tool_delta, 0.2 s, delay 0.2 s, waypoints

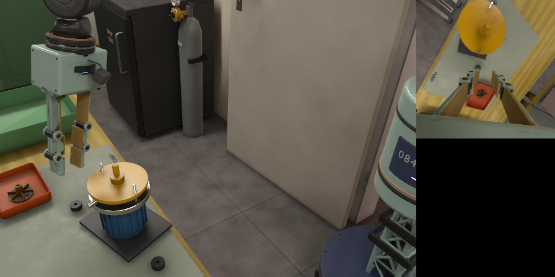R -302 504 653, -17 97 -20, -50 -26 -83, 40. Camera 671, 0 57 82, 100 0 0

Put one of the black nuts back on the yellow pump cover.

R490484566522511430501
